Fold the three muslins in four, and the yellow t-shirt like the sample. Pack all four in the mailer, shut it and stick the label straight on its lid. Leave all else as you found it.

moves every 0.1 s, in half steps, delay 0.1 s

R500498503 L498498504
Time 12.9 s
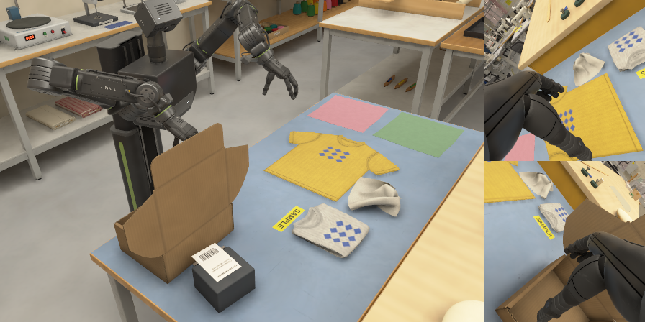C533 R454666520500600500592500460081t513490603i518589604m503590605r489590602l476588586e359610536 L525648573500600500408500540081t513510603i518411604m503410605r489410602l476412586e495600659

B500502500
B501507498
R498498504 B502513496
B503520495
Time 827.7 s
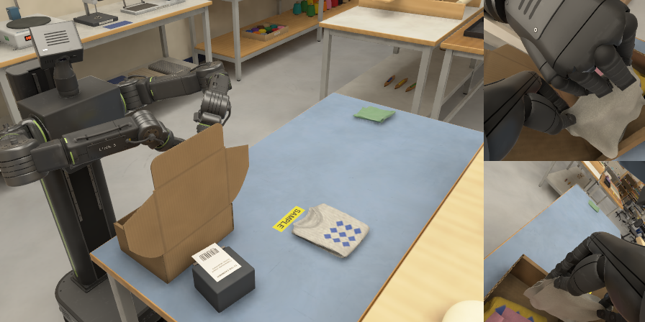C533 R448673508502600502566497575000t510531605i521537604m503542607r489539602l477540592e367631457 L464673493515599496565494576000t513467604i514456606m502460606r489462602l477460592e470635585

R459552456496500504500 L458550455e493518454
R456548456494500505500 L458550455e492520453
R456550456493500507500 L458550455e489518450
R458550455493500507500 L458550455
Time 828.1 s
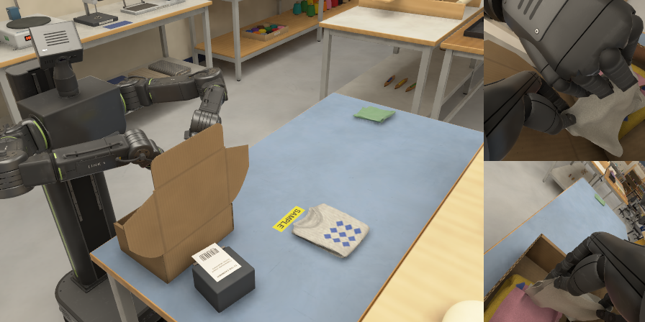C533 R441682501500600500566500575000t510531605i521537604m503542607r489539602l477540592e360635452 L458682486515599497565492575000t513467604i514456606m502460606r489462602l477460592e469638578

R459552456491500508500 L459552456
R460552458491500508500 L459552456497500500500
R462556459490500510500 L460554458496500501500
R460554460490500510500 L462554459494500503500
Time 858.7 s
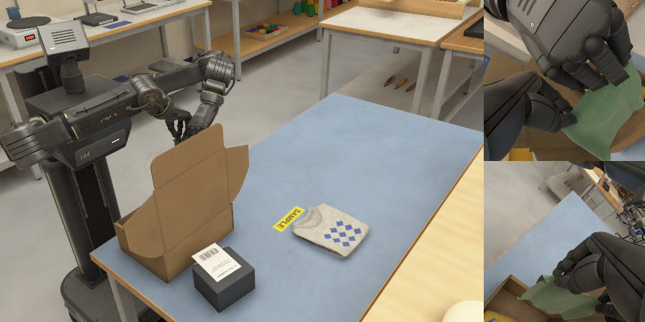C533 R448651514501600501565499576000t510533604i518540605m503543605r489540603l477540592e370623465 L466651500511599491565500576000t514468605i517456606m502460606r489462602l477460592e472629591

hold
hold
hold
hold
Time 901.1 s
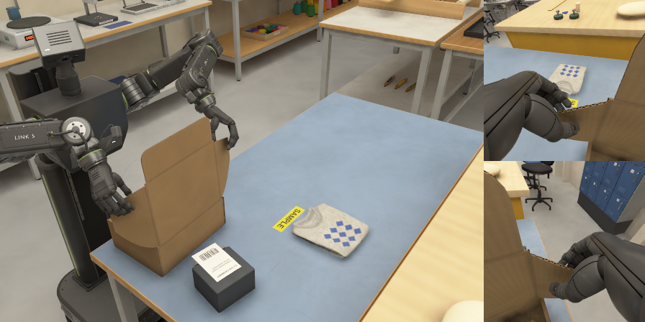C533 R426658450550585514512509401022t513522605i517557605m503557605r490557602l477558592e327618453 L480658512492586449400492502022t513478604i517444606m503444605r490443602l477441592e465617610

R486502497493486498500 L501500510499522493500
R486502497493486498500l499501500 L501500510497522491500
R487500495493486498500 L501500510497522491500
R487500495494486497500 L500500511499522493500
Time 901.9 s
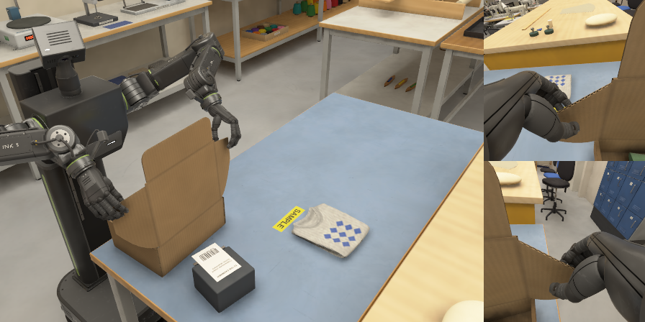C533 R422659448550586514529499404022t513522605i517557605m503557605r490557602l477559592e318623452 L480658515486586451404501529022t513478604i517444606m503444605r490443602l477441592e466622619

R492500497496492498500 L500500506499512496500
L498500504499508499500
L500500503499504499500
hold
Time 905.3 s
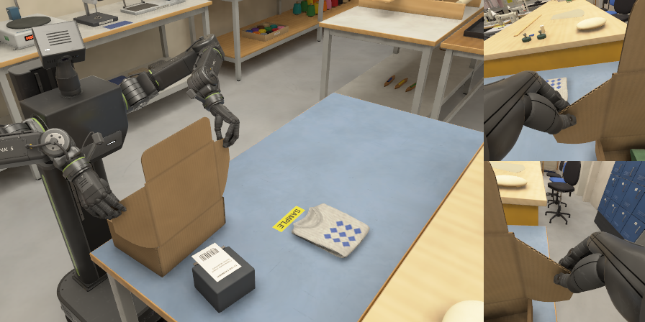C533 R421659447550586515533497406000t513535604i518546606m504547605r490547602l477544592e316625451 L481659515485586451407504536000t513468605i517458605m503456604r489457602l477460592e466625622

R496498507500508500500 L490498504500486500500
R495498510500512500500 L487498504500482500500
R497498511501516499500 L484498504500476500500
R495498513501516499500e514482506 L483500505500474500500
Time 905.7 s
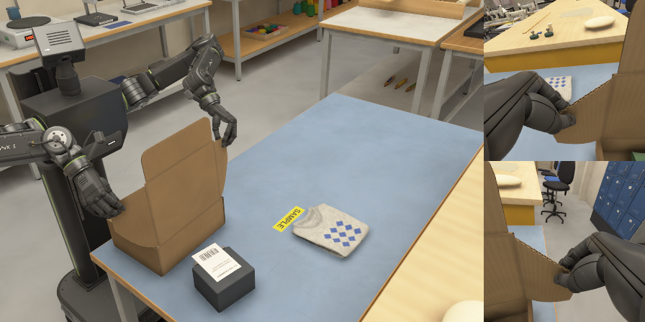C533 R420659448550585512528497404000t513535604i518546606m504547605r490547602l477544592e316624451 L479659516489586450404504527000t513468605i517458605m503456604r489457602l477460592e466623621

R495498513500516500500 L481500504499474501500
R495498515500518500500 L481500504499474501500
R498498516501520499500 L480500502500474503500
R498498516501520499500 L482500501500474503500e493472469
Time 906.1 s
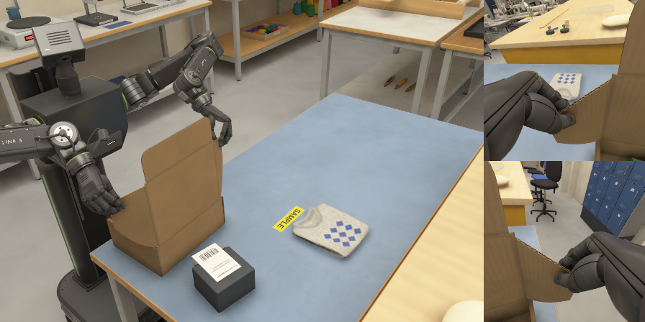C533 R420659450552585507517498401000t513535604i518546606m504547605r490547602l477544592e319621452 L477659517497585448401503511000t513468605i517458605m503456604r489457603l477460592e465621618

R498500516503520500500e524474511 L480500499500474503500e486462467
R497500517503520500500e525462518 L480500499500474503500t502485495i500507497r501503499e478454465
R498498518506522500500t502512496i499491496r500499500e525454523 L480500499498472504500e474450464
R498498518506522500500e527454526 L479500498498472504500e472450461
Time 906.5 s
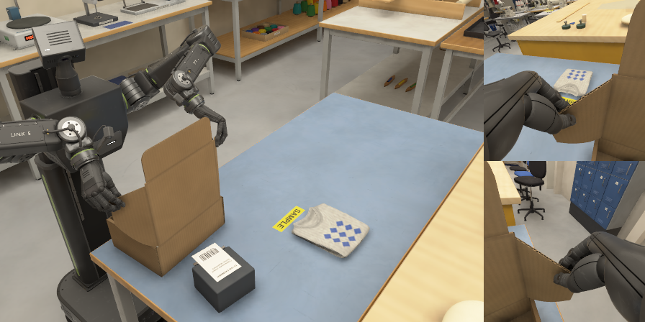C533 R420659453553585502504499400000t513535604i518546606m504547605r490547602l477544592e322617454 L474659517504585448400501495000t512468605i517457605m503456604r489457603l476460592e463615613

R499498517506522500500e528460524 L480500497500474506500e469450461
R499500517506522500500e529462525 L479500495500474506500e467452459
R501500521509520497500e526464525 L479498492497476508500e473462462
R502498526511518498500e523472522 L475500491495478513500e474468467
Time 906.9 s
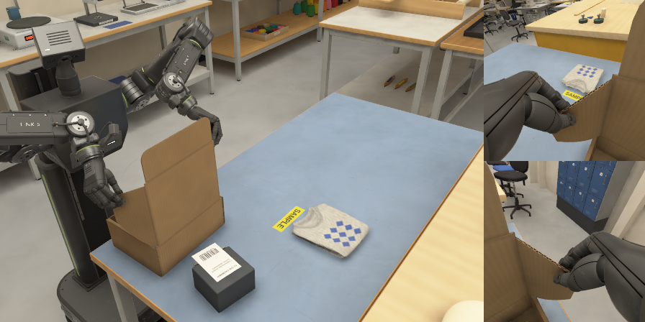C533 R419659455553585498492502400000t513536604i518546606m504547605r490547602l477544592e327609459 L471659516509585448402498480000t513468605i517458605m503456604r490457603l477460592e458606607

R505498526516518496500e522480515 L473500489495480515500e474470469
R506498527516516496500e521480516 L475500488494482517500e478476471
R508500526517514495500i499489495e519478518 L476500486492484515500
R509500527517512495500e516480518 L478500485492486515500
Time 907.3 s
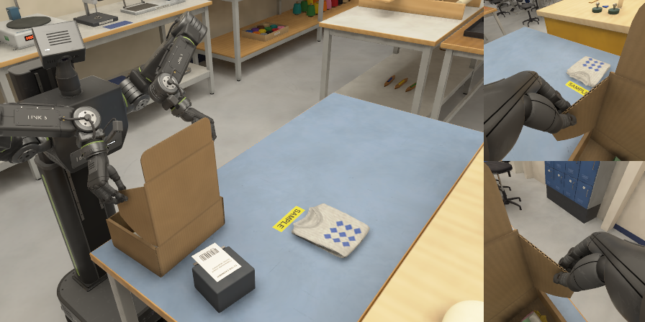C533 R420659460555584499480512403000t514536604i518547606m504547604r490546602l477544592e330605462 L467659514509584447407488466000t513468605i517457606m503457604r490458602l477460592e453600602

R512500524516510493500i499490496 L479500484492490515500
R511500520514508495500 L482500484491492514500
R509500516511504495500 L486500485493496512500
R508500514510502496500 L488500487494498508500
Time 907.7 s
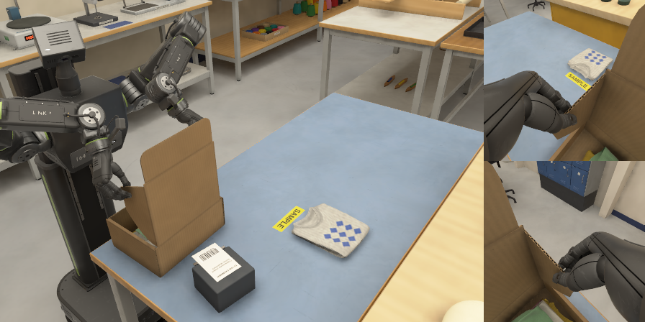C533 R422659463557582502473521406000t515536605i518549606m504547605r490546602l477544592e333602465 L464659512506582443411479460000t514468605i517455606m503457604r490459602l477460592e453600599

Rt499511496 L492500491497500506500
hold
L494500497t499485494i499511496
hold
hold
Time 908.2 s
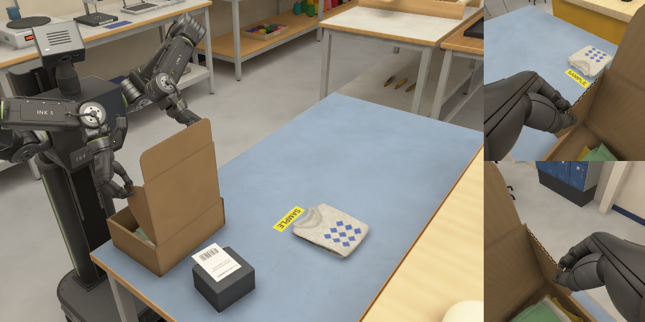C533 R423659464558581504472524407001t515535605i518550606m504548605r490546602l477544592e334602465 L463659511505582442412476459000t514468605i517455606m503456605r490459602l477460592e453600598

Rt497511496
hold
R500500503501496499500 L497500500497504503500
R500500500501492499500 L500500500499508501500t498485495
R497500497501486499500 L501500501499514501500
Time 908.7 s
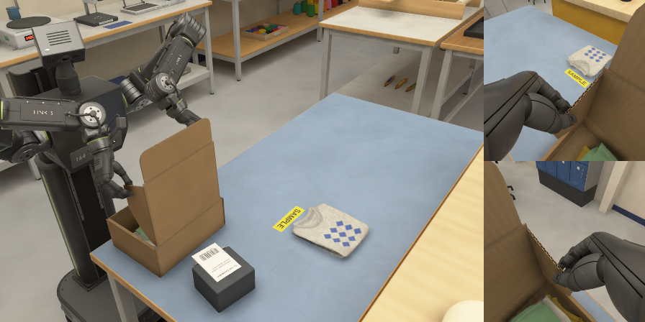C533 R423659464558581504473524407001t515535605i518550606m504548605r490546602l477544592e333602465 L463659511504581442412476460000t514468605i516455606m503456605r490459602l477460592e453600598

R495500494501482499500 L504500504499518501500
R493500493501478499500 L505500506499522501500
R495502491501476499500 L508500506499524501500
R493502490501474499500 L508500506499526501500
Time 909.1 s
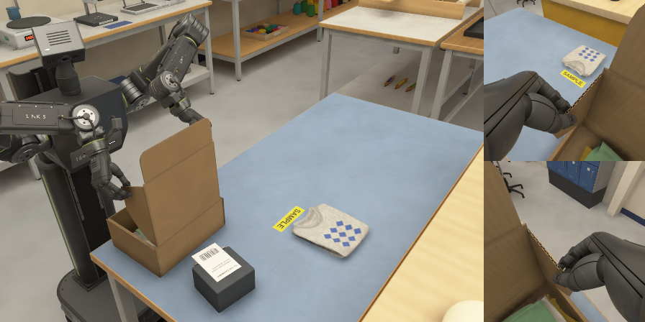C533 R422659463558581510482524405001t514535605i518550606m504548605r490546602l477544592e330604462 L464659512499581442408476469000t513468605i516455606m503456605r490459602l477460592e455602601

R493502490500474500500 L508500506499528501500
R495502489500472500500 L510500505500528500500
R495500489500472500500t496511495i499487495m500498499 L510500505501528501500
R495500489501474499500e475534479 L510500505500526503500
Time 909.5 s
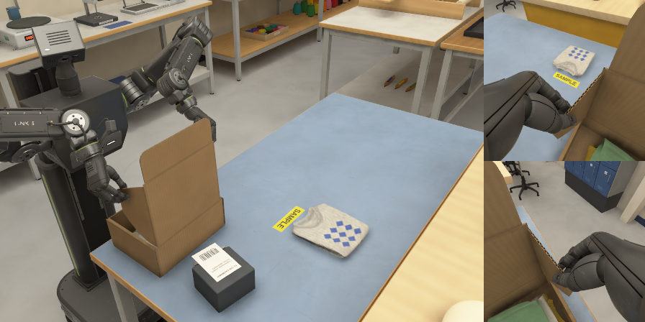C533 R421659461555581518497524403002t514535605i518550606m504548605r490546602l477544592e325608459 L466659513490582443404477483000t513468605i516455606m503456605r490459602l477460592e457605607

R496502490501476499500e479536478 L508500503499524501500
R497502491501480499500e484532482 L507502502499520501500
R497502494500484500500 L504502502499516501500
R497502497500488500500 L501502501499512501500
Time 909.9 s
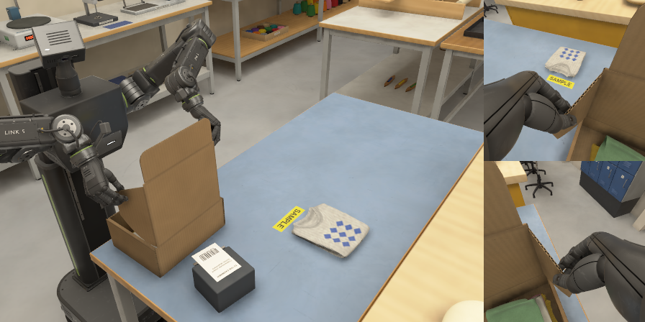C533 R420659459553581525509524403001t514534604i517549606m504547604r490546602l477544592e320614456 L468659514483582445403477495000t513469605i516455606m503456604r490459602l476460592e460609611

R500500500
Lt498485494m500501500
hold
hold
Rt498508498i500492498m500499500 Lt498490497i500507498
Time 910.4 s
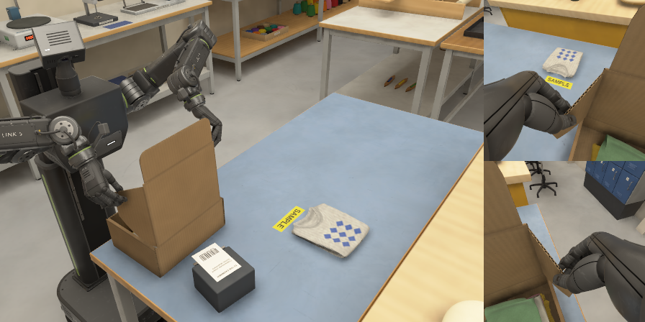C533 R420659458551582526512523404001t513534604i517549606m504547604r490546602l477544592e319615456 L469659514482582445403477498000t513468605i516455606m503456605r490459602l477460592e460610613

Rt499502500i500498500m500499500 Lt500498500i500502500m500500499
Rt500499500i500501500m500501500r500501500l500501500 Lt500501500i500499500m500499500r500499500l500499500
Ri500501500m500502500r500502500l500502500 Lt500501500i500499500m500498500r500498500l500498500
Rt500499499i500502499m500503500r500503500l500503500 Lt500501499i500498500m500497500r500497500l500497500
Rt500498500i500502500m500503500r500503500l500503500 L499500499t500501499i499496500m500497500r500497500l500497500
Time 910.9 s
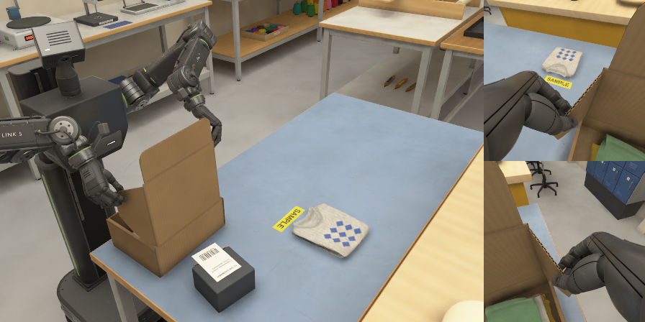C533 R420659459551581527513524404005t514532605i517551606m504548604r490547602l477545592e319615456 L468659514481581445403477499005t513472605i516454606m503455605r490459602l477459592e460610613

Rt499491499i500506499m500507500r500507500l500508500 Lt499504499i499489500m500493500r500490500l500493500
Rt499486500i500512500m500512501r500509500l500516500 L497500500t499511499i500486498m500488501r500486500l500482500
Rt499483500i501518499m500515501r500514501l499516500 Lt499515500i501478496m500486501r500484501l500480500
Rt500487500i501518498m500512500r500511501l499515500 Lt500514500i502476494m500485500r500484501l500481500
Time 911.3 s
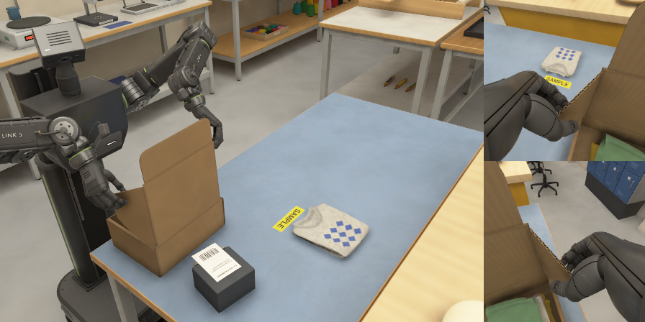C533 R420659458551581527513524404026t513521604i517561606m504558605r490556602l477558592e319615456 L468659514481581445403476499023t513479604i516444605m503444605r490446602l476446592e460610613

Ri501508499m500507500r500509500l500509500 Lt500507500i502486498r500489500l501489500
Ri500499500m500504500 Li501499502l500494500
Ri500495501m500501500 Li500506503
Li500506502
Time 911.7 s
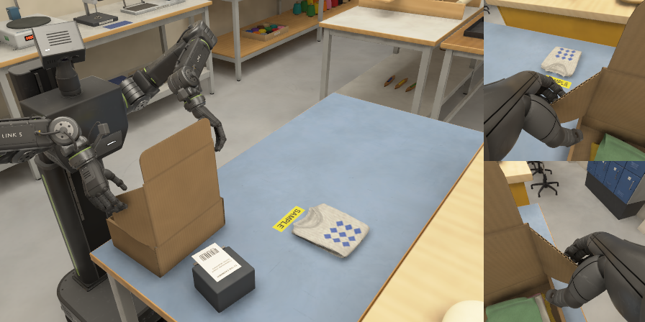C533 R420659459551581527513524404046t513512604i518571605m503569605r490567602l477569592e319615456 L468659514481581445403476499046t512489604i517427604m503432605r490433602l477431592e460610613

hold
Ri500498500
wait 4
R494494503i500498500 L497494506
R493488504 L496488507
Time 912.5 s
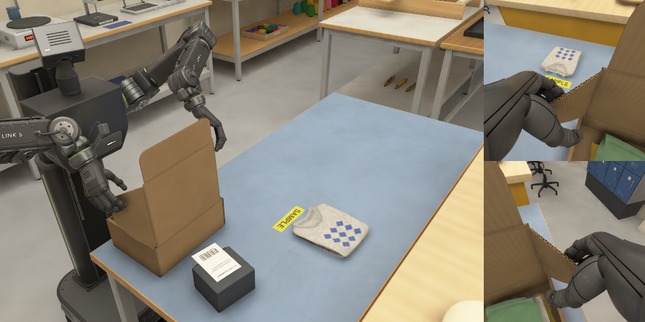C533 R420659458551581527513524404045t513511604i518568605m503569605r490568602l477569592e319615456 L468659514481581445403476499044t512489604i517432605m503432605r490432602l477430592e460610613

R487482507m500499500 L493482512e493490507
R483478508 L491476517501500499500
R480474508 L491472520
R480470508i499498501 L491470520
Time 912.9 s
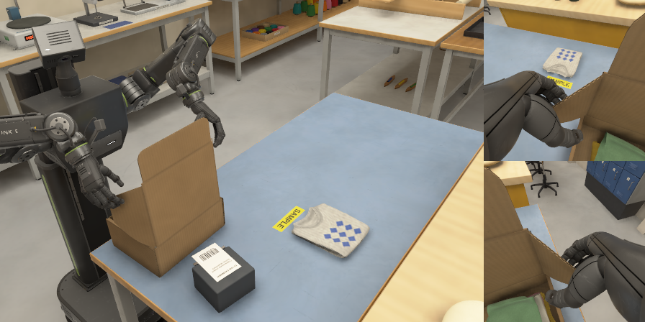C533 R418656459552581527513524404044t513511604i518568605m503568605r490568602l477569592e317615456 L467656516481582446403477499044t512489604i517432605m503432605r490432602l477430592e459609615

R481470506500502500500 L491470520
R481472506 L492472518
R484476507 L492476515500498500500
R487482507i501500499 L494480511
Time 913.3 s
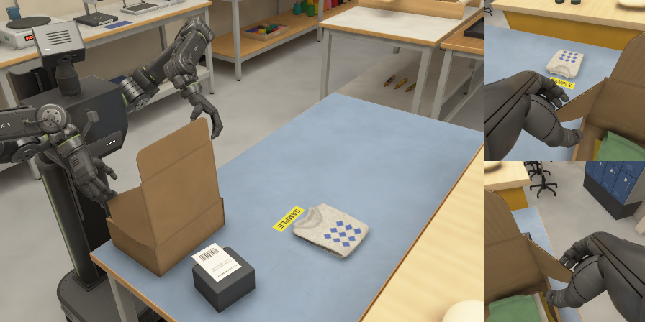C533 R414651460552581527512524404043t513511604i517566606m503568605r490568602l477569592e314615457 L466651519481582446403477499044t512489604i517432605m503432605r490432602l477430592e458609618

R493490504i501501499
hold
hold
Ri500501500
L497498503
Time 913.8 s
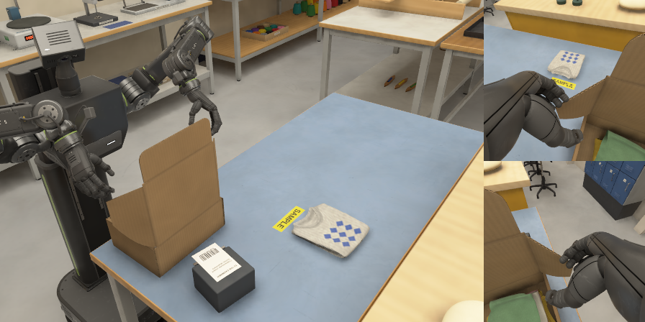C533 R413649460552581527512524404044t513511604i518567605m503568605r490568602l477569592e313614457 L466649520481582446403477498044t512489604i517432605m503432605r490432602l477430592e457608619

hold
hold
B496500500
B484500500
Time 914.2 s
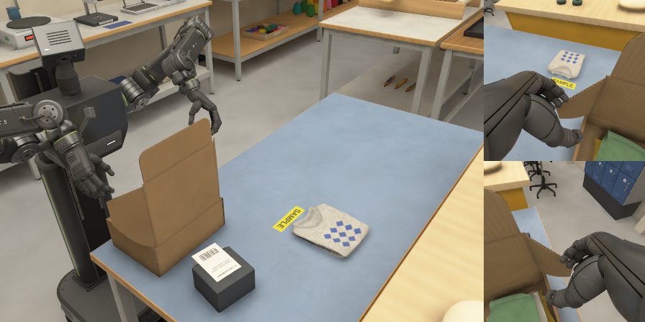C533 R413649461552581527512524404044t513511604i518567605m503568605r490568602l477569592e313614457 L465649520481582446403477498044t512489604i517432605m503432605r490432602l477430592e457608619

B468500500
B455500499
B450500499
B452500499
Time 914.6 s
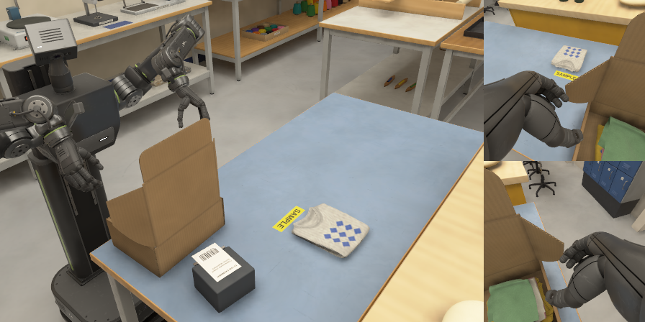C533 R401649471552581527512524404044t513511604i518567605m503568605r490568602l477569592e303614465 L454649530481582446403477498044t512489604i517432605m503432605r490432602l477430592e448608628

B460500500
B474500500
hold
hold
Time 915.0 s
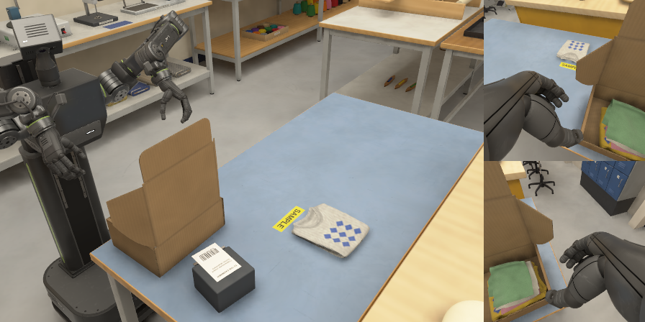C533 R390649481552581526512524404044t513511604i518567605m503568605r490568602l477569592e291614477 L442649540482582445403477498044t512489604i517432605m503432605r490432602l477430592e435608638

hold
hold
hold
hold
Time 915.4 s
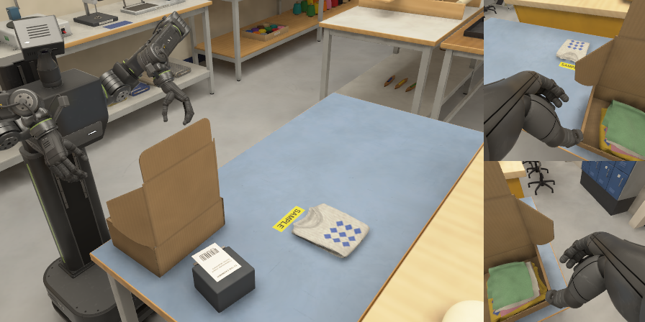C533 R391650479552581527512524404044t513511604i518567605m503568605r490568602l477569592e291614477 L443649539481582446403477498044t512489604i517432605m503432605r490432602l477430592e435608638

hold
hold
hold
hold
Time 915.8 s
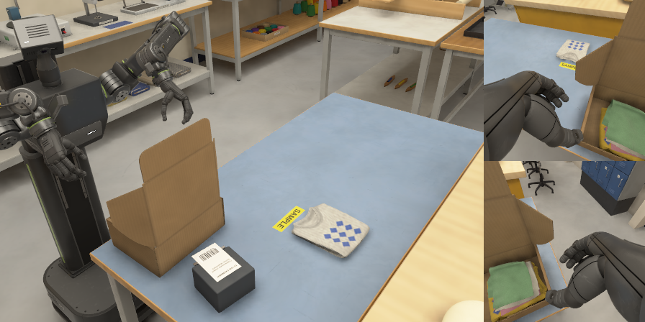C533 R391649480552581527512524404044t513511604i518567605m503568605r490568602l477569592e291614477 L443649539481582446403477498044t512489604i517432605m503432605r490432602l477430592e435608638

hold
R508488503497496503500 L505500506497504500500
R521478505493492504500 L517502509494508500500
R538464508490486507500 L528504512490512501500
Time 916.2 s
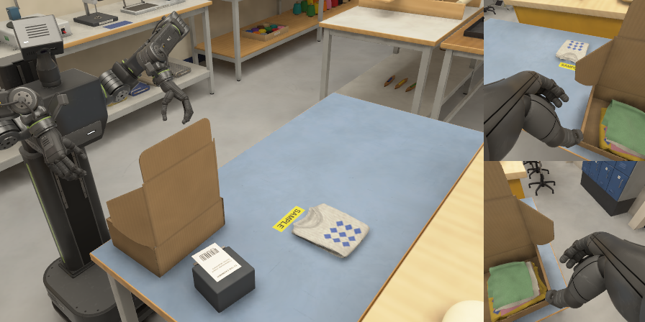C533 R391648480551582527513523404044t513511604i518567605m503568605r490568602l477569592e291614477 L443649539481581445403477500044t512489604i517432605m503432605r490432602l477430592e435609639

R548454510486482508500 L536506515487516501500
R556444510483478511500 L542508518484520501500e526566542
R560438512481476512500 L548508519482522501500
R566436512480474513500e572456534 L550508519482524501500
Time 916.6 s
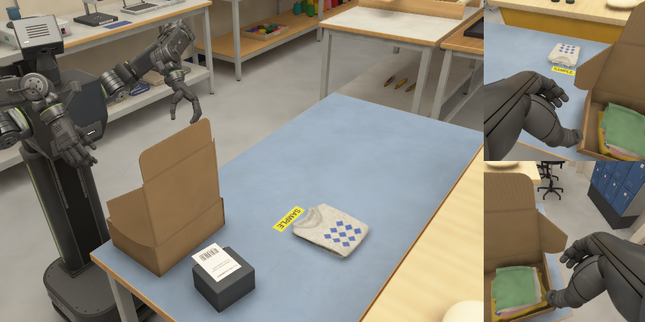C533 R399641481544586525522517404044t513511604i518567605m503568605r490568602l477569592e300608479 L449650541475578442403477510044t512489604i517432605m503432605r490432602l477430592e438616645

R568438511478472512500e572454542 L550508516480524499500
R566442509478472512500e572460545 L546508511479524501500
R565446508477472513500e574472538 L544508509479526501500
R562454505477472513500e574480535 L541510503479526501500
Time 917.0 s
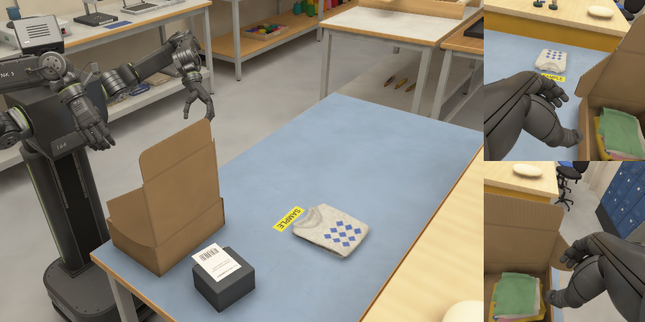C533 R412629483530593519539506408044t513511604i518567605m503568605r490568602l477569592e313600486 L459652544464569437407478530044t512489604i517432605m503432605r490432602l477430592e441628652

R561462503478470512500e571480541 L540510498479526501500
R561474501478472512500e568488538 L536510491479524501500
R561478501477472511500e570498533 L532508484479526501500
R569486498477476508500e577510529 L533510477479526501500
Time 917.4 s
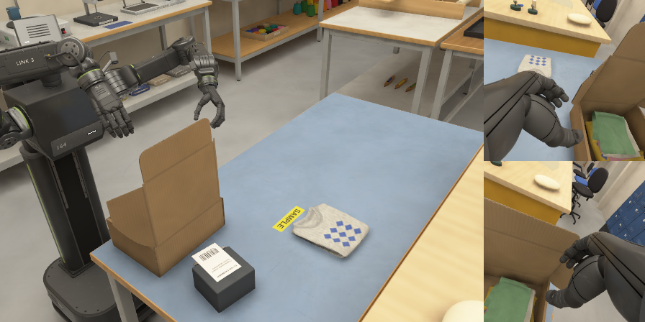C533 R424623483519598511555499416044t513511604i518567605m503568605r490568602l477569592e326597493 L466653543453560436414483547044t512489604i517432605m503432605r490432602l477430592e442634654

R578490493479478504500e583518530 L538512467477528499500
R584492490480480502500 L541514459477528499500
R585494489479480501500 L540514455476528501500
R578496487479482501500 L534514452476526501500
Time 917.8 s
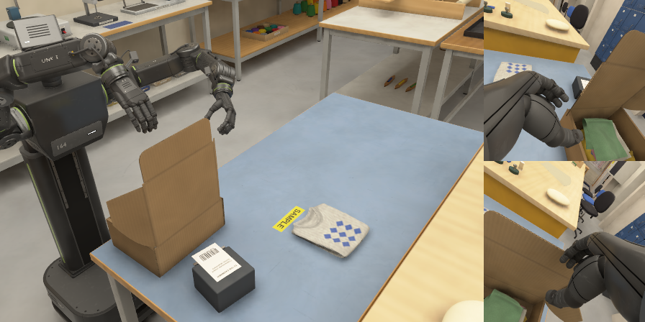C533 R438621481514599500566491426044t513511604i518567605m503568605r490568602l477569592e341599499 L473656537441552438424490564044t512489604i517432605m503432605r490432602l477430592e446639647

R567496487480484499500 L527512453477524499500
R551498488484486501500 L520510457480520499500
R536498488489488500500 L511506465486516500500e515540445
R519500491 L504504477492510500500
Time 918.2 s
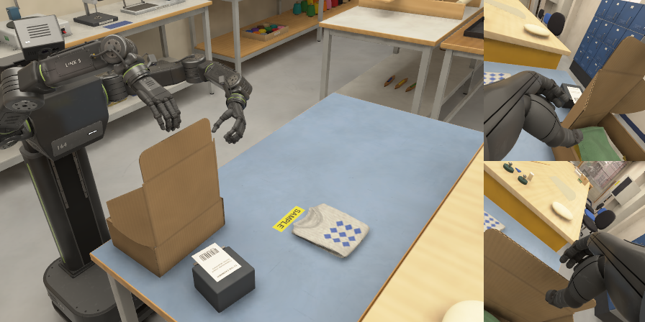C533 R450621479513599492573485434044t513511604i518567605m503568605r490568602l477569592e355606505 L478658530433544441433498574044t512489604i517432605m503432605r490432602l477430592e451645635

R506500495496498498500
hold
hold
hold
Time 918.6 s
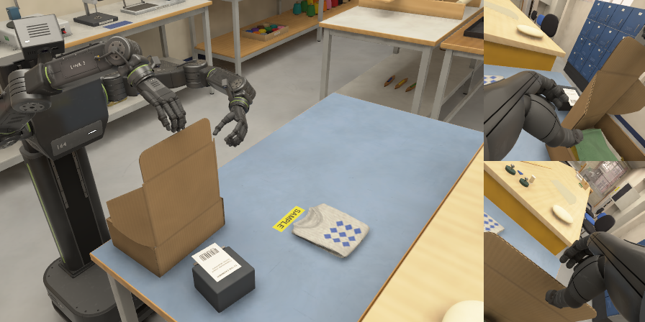C533 R453621478513599489575483436044t513511604i518567605m503568605r490568602l477569592e358608507 L479658527430542442437500577044t512489604i517432605m503432605r490432602l477430592e452649631

hold
hold
L496496498
R493498498 L494496497
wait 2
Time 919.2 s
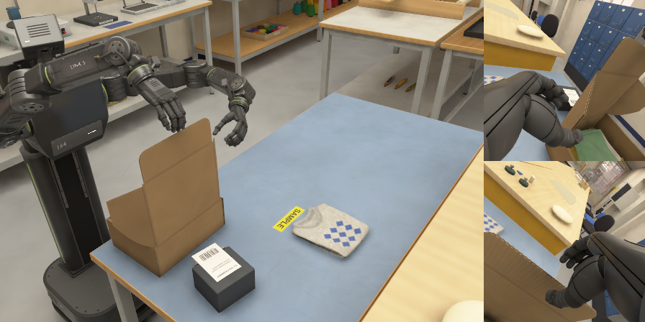C533 R453621478513598489575483436044t513511604i518567605m503568605r490568602l477569592e358608506 L479658526430542442436500577044t512489604i517432605m503432605r490432602l477430592e452649631

L497498500
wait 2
R494506500t500505500i500495500m500495500r500495500l500497500
R496512498
R497518497t500505500i500495500m500495500r500495500l500497500
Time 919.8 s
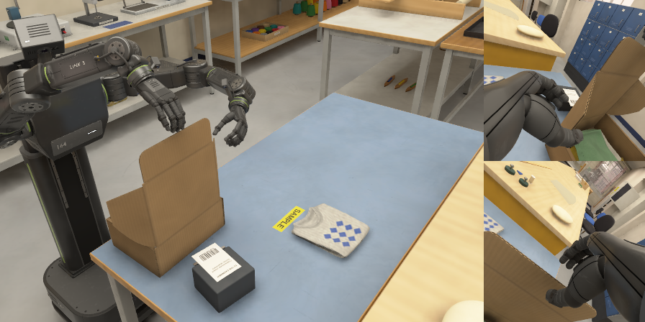C533 R453621478513598489575483436042t513512604i518566605m503566605r490567602l477569592e358608506 L479658526430542442436500577044t512489604i517432605m503432605r490432602l477430592e452649631

R500522497t500501500i500499500m500499500l500496500
R500528497t500506500i500497500m500499500
R502530496t499500500i499500500
R502530496t500505500i500497500m500498500
